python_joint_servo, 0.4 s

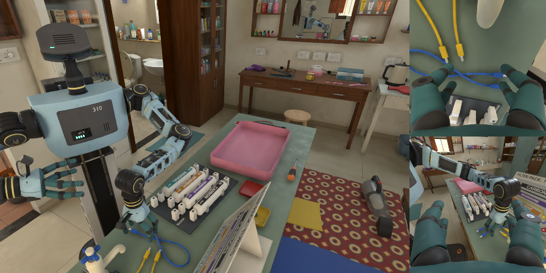R joints -27 75 22 134 146 -49 17, 348 -128 306, 10 97 -21, 99 -10 0, 112, tips 19 -66 131, 19 66 131, -19 66 131, -19 -66 131. L joints 65 13 -78 84 65 -93 98, 457 -3 70, -1 0 -100, -86 -50 1, 79, tips 19 47 131, 19 -49 131, -19 -49 131, -19 49 131. Torso joints 710. Base. Camera 1044 -182 764, -68 55 -49, 64 77 -1
right.servo_j([-0.473, 1.317, 0.384, 2.343, 2.550, -0.863, 0.305])
right.gripper.move(0.112)
right.move_thumb(0.019, -0.066, 0.131)
right.move_index(0.019, 0.066, 0.131)
right.move_middle(-0.019, 0.066, 0.131)
right.move_ring(-0.019, -0.066, 0.131)
left.servo_j([1.129, 0.227, -1.360, 1.474, 1.139, -1.627, 1.716])
left.gripper.move(0.079)
left.move_thumb(0.019, 0.047, 0.131)
left.move_index(0.019, -0.049, 0.131)
left.move_middle(-0.019, -0.049, 0.131)
left.move_ring(-0.019, 0.049, 0.131)
torso.move(0.710)
base.move(0.000, 0.000, 0.000)

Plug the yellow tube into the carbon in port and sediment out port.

right.servo_j([-0.475, 1.315, 0.387, 2.344, 2.549, -0.864, 0.307])
left.servo_j([1.176, 0.186, -1.321, 1.193, 1.151, -1.576, 1.493])
left.gripper.move(0.038)
left.move_thumb(0.019, 0.026, 0.110)
left.move_index(0.019, -0.027, 0.111)
left.move_middle(-0.019, -0.027, 0.111)
left.move_ring(-0.019, 0.028, 0.111)
